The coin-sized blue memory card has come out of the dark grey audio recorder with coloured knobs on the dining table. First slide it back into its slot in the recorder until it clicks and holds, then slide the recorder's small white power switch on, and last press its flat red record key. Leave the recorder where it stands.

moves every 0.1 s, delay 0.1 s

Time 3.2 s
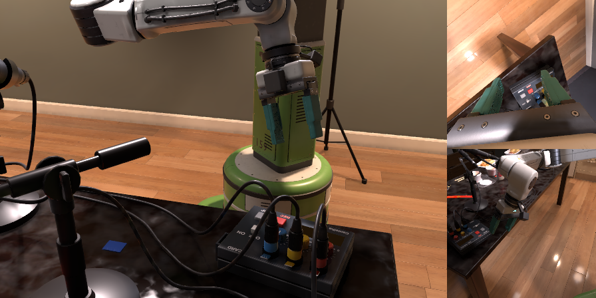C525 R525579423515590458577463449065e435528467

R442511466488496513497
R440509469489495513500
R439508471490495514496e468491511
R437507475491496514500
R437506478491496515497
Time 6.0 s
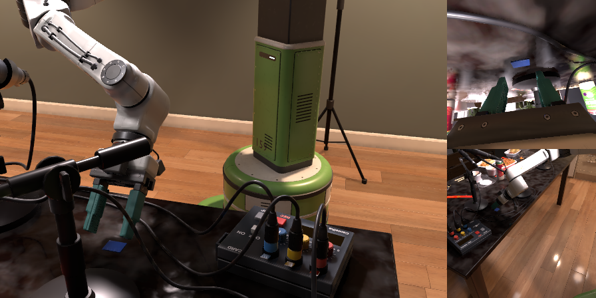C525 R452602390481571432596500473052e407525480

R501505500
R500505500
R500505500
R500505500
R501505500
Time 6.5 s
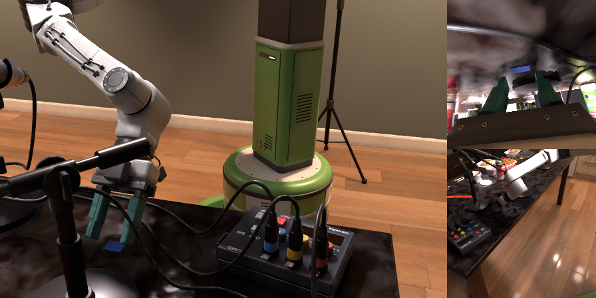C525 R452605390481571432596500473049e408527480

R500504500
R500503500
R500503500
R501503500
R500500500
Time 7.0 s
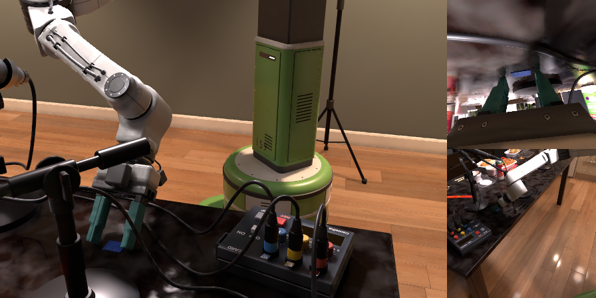C525 R452607390481571432596500473049e409527480

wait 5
R500500500500500500460
R501500500500500500460
R501500500500500500460
hold
R500500500500500500460
R500500500500500500461
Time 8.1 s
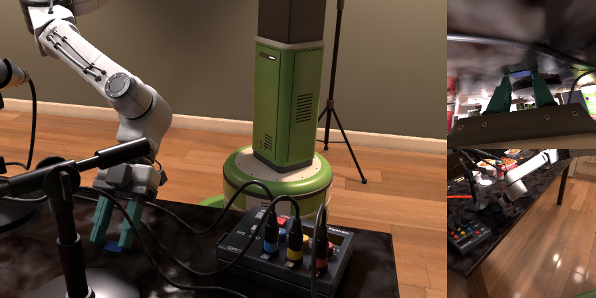C525 R452607390481571432596500473034e409527480

hold
hold
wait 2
R500499500500502500500
R499497500500505500500
R499495500500512500500
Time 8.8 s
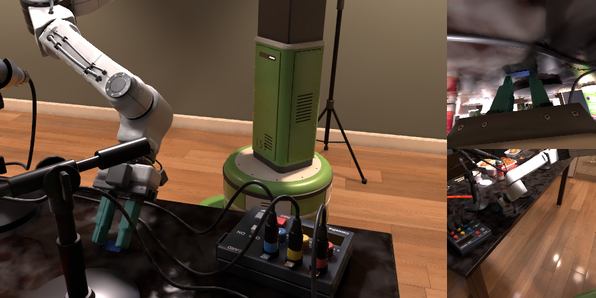C525 R452607390479571432596500471031e409527480

R498495501500518500500
R499497501500524500500
R498498501500527500500e532502483
R498499501500528501500e537497481
R498498502500529501500
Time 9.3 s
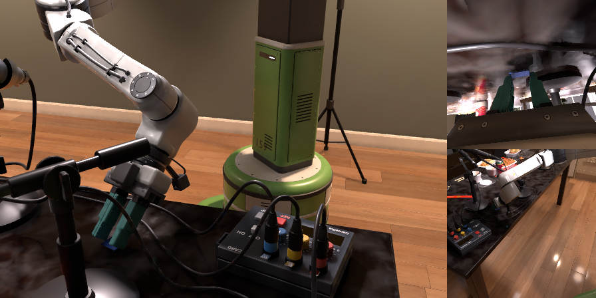C525 R451605390453571447575500434031e423528472

R498499502500529500500
R499501503500528500500e541498486
R499502503500527500500
R500501502500525500500
R500503502500519500500
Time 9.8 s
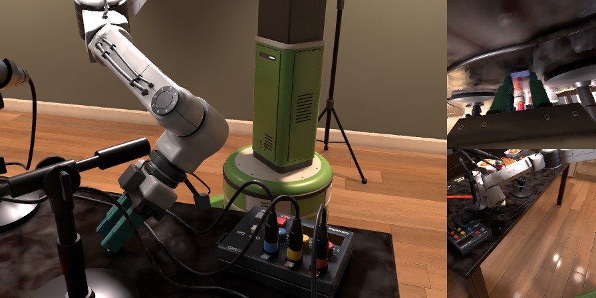C525 R450605391435571473538500407031e440528466

R501504502500513500500
R500503501500507500500
R499502500500503500500
hold
hold
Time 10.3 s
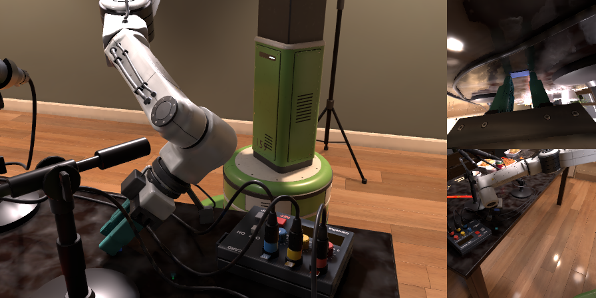C525 R451607392431571485521500402031e452530465

R500500500
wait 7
R500500500500500500513
hold
hold
hold
hold
hold
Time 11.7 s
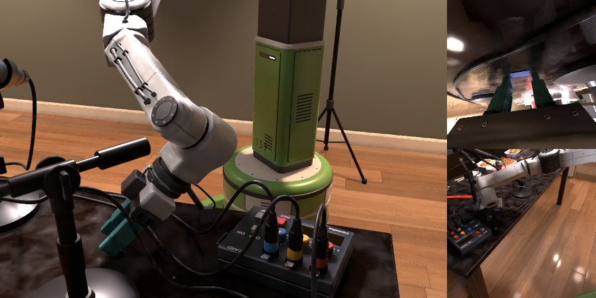C525 R451607392431571485521500402043e452530465

hold
R500499500
R499498500500498500500
R499497500500494500500
R499495499500489500503
R500495499500483500500
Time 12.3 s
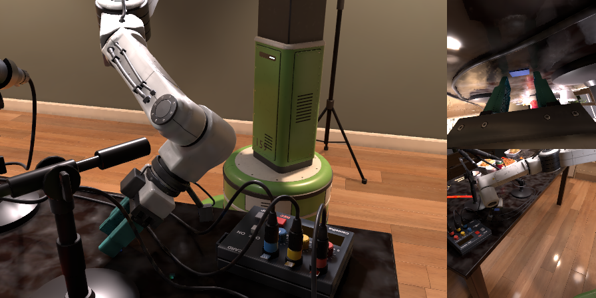C525 R450606392432571481527500404044e446529465

R501496499500478499500
R501499500501474499500
R501499500501473499500
R501500500501473499500
R501499500501473499496
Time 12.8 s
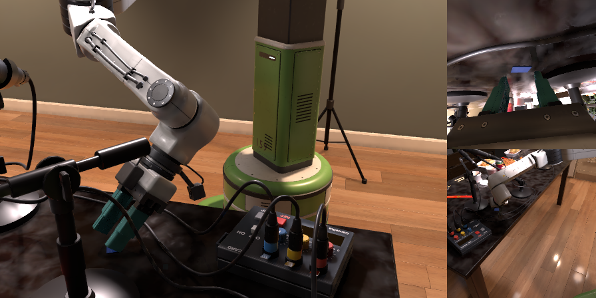C525 R451605391447572455564500424047e426525469

R502499501501472499500
R502499501500472499495e466492515
R502500500500473499500
R502501501501473500497
R502500500501472500500
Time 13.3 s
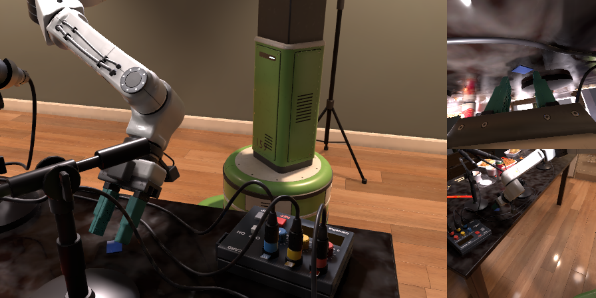C525 R452605392475573436593500464040e410520476

R502500501501472499500
R501500501501473499500
R502501502501474500500
R502501501501479500500
R501500501501486499500
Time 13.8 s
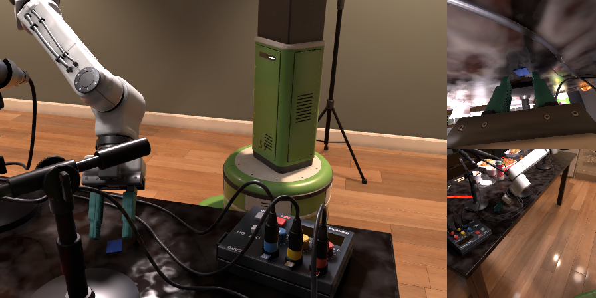C525 R453605392507574433599501511040e403512480

R501499501501492499500
R500499500
R500500500500499500500
hold
hold
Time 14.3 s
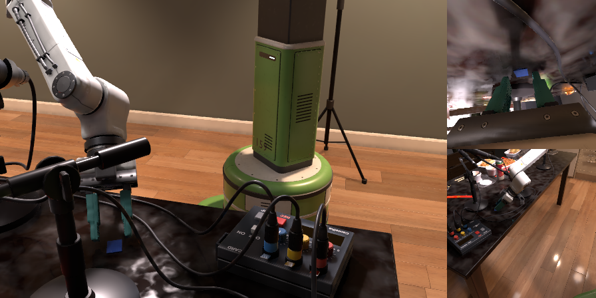C525 R453605393514574435598500521040e403509480

R500501500500501500500
R500504500
R500504500
R501503500
R500502500
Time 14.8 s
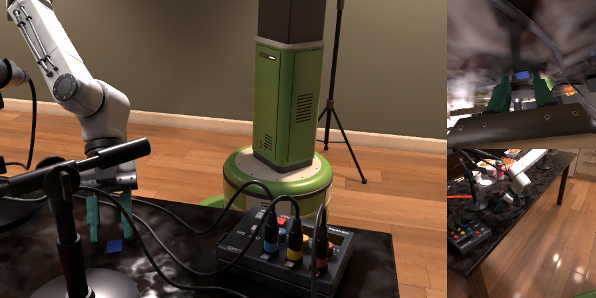C525 R453607393514574435598500521040e403511480

R500502500
hold
R500501500500500500460
hold
hold
hold
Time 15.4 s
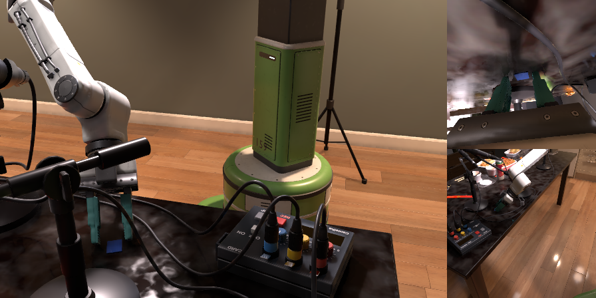C525 R453607393514574434598500521033e403511480

hold
R500501500
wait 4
R500498500
R500495500500501500500
R501489500501503498500
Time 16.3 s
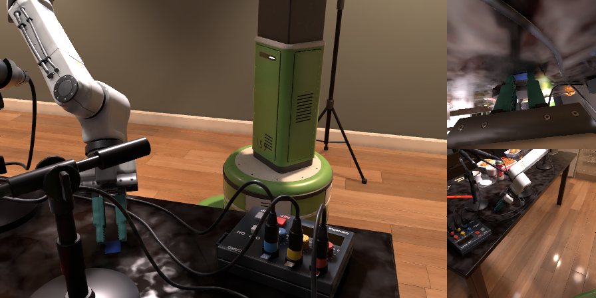C525 R453607393514574435598500521023e403511480

R502486500502505496500
R504484500504510493500
R506484499506514490500
R508484499508518487500
R509486500509521486500
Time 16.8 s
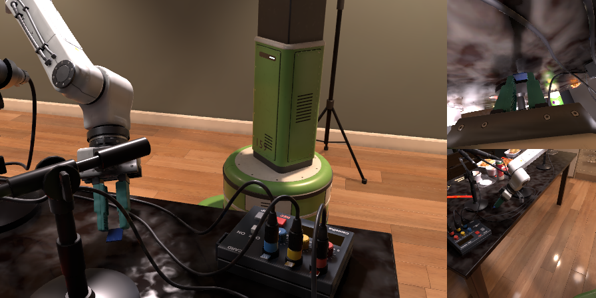C525 R454600392512577437599490507023e402507480

R512487500509522485500
R514487500509522484500
R517486500509522484500
R520485501510522485500
R522486501510522485500
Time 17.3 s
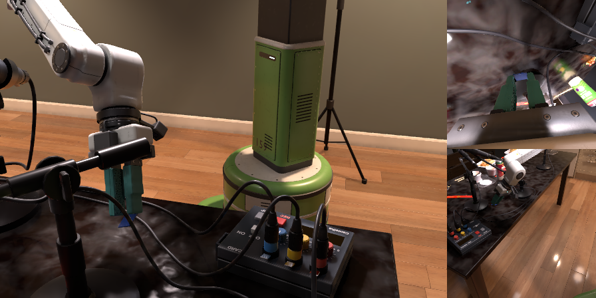C525 R462592392511584447585464461023e405508478

R522486501509522484500
R524489502509522484500
R525492502509522485500
R526496502509522485500
R526497502509522484500
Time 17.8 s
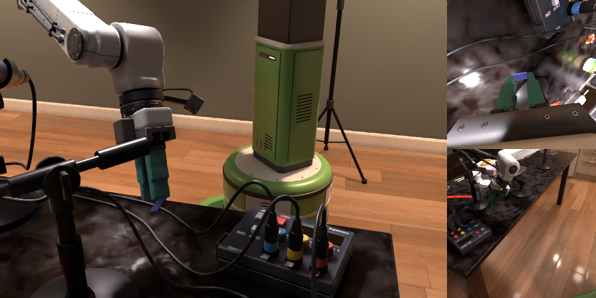C525 R474586393516588456550454426023e410510475

R526499503509522484500
R526500502509522484500
R526501502509522485500
R526501503509522485500
R526501503509522485500
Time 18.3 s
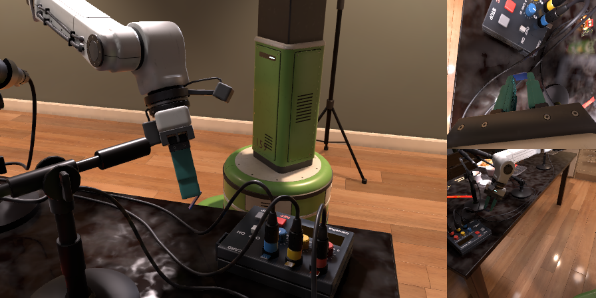C525 R488586394525589463503461408023e416516472

R524502501509521485500
R521504497507518487500
R517506492506515489500
R511506487504511492500
R504505483503507495500
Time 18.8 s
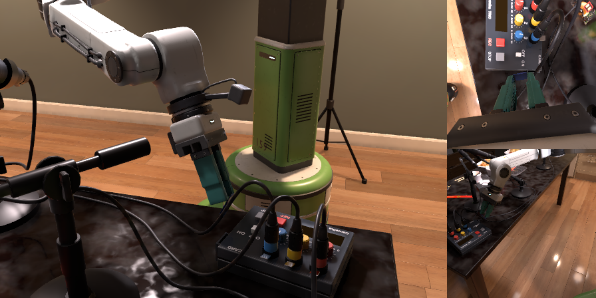C525 R498588393533588465468476408023e421521471

R498503482
R494501484500501499500
R495500488
R497500492
hold
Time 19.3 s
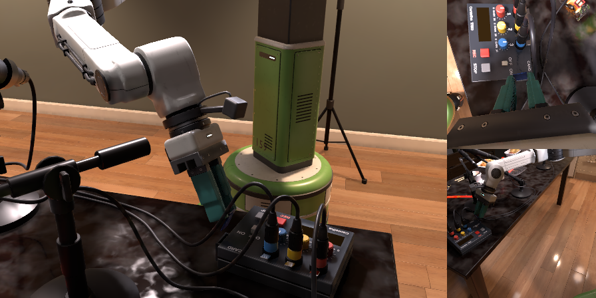C525 R498590385536587466461481410023e427524469

hold
R499499500
hold
hold
hold
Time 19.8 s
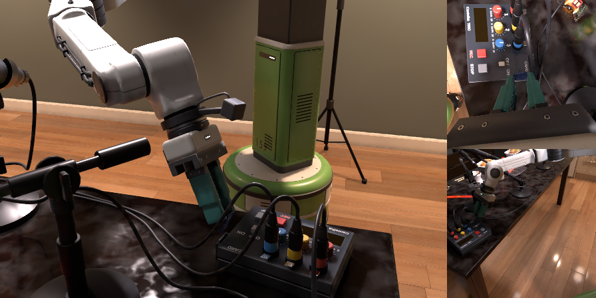C525 R497590384535587465461480410023e427524469

R500500500
R500502500500501500500
R501503500
R501504500
R500504500
R500504501
R500504501
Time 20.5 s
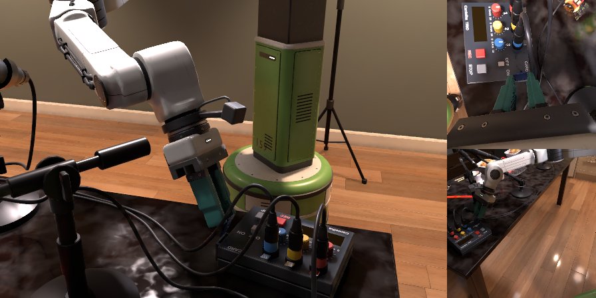C525 R497592384535587465460480411023e427525469

hold
R500502500
R500502500
R500502500
R500502500
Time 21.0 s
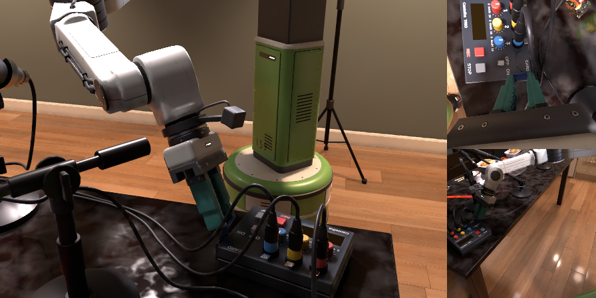C525 R497593384535587465460480411023e428526469

hold
R500500500
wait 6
R501500500
hold
R501500500
R501500500
R501500500499500499500
R501501501498500496500
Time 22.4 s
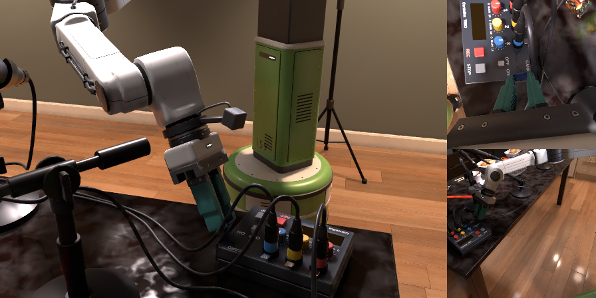C525 R498593384535587465460480411023e428526469

R500501501496500493500
R499501502495500490500
R499501502495500489500
R499502502495500489500
R499502502494500490500
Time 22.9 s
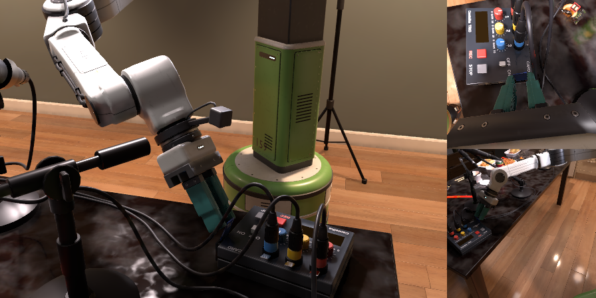C525 R497594385547578459457480412023e421535475

R498502501497500490500
R498503501501500490500
R498504500503500490500
R499504500505500491500
R499504500508500492500
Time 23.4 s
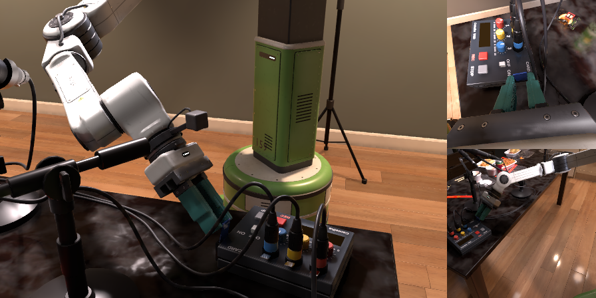C525 R496595385560568457453487413023e420545481

R499504499508500495500
R499505499507500496500
R500506500
R500506500
R500504500
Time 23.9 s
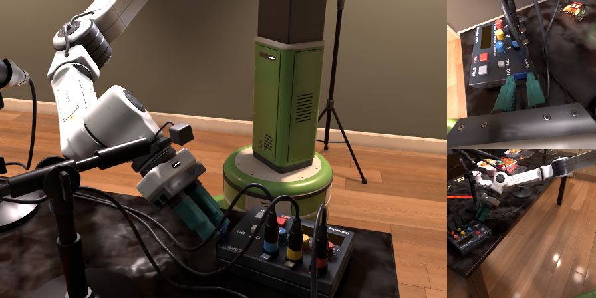C525 R496598385566567464453500412023e424547480

hold
hold
R500501500501500501510
R500501500501500501508
hold
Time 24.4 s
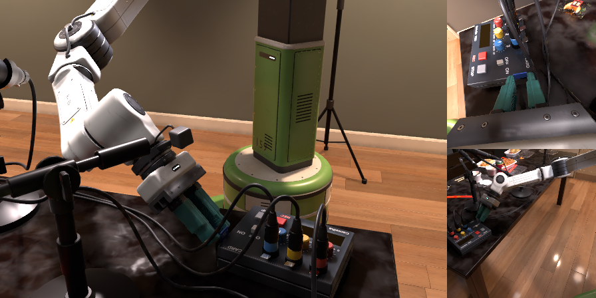C525 R496598385565567465453500412023e424547480

hold
hold
hold
R500498500
R500495500500500501500
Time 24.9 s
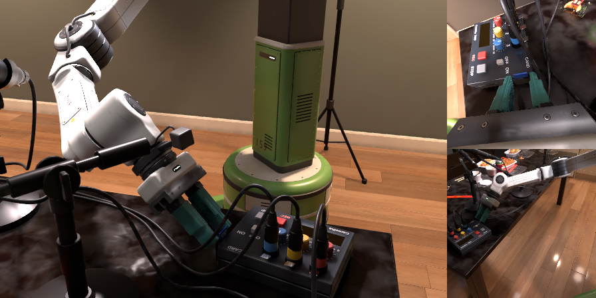C525 R496598385565567465453500412031e424547480

R500491499501500503491
R502488498502500505500
R504487498503500505490
R505491498503500504500
R505495498502500503500
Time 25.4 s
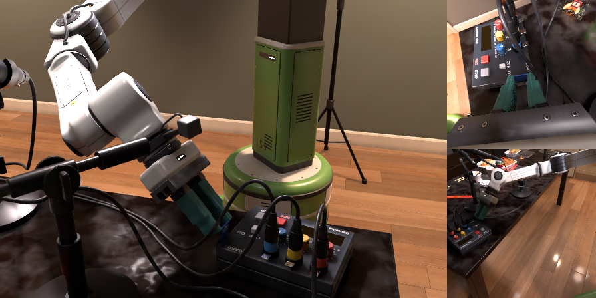C525 R497594384561572467453500412023e424541477

R503500498501500502500
R502503499
R501506501
R501506501
R500508501
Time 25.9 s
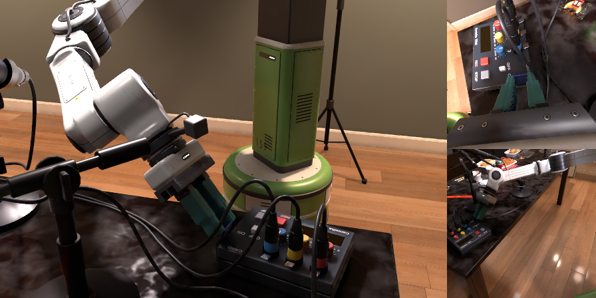C525 R498594383560574468453500412023e426539475

R500510501
R500511501
R500513501
hold
R500514501
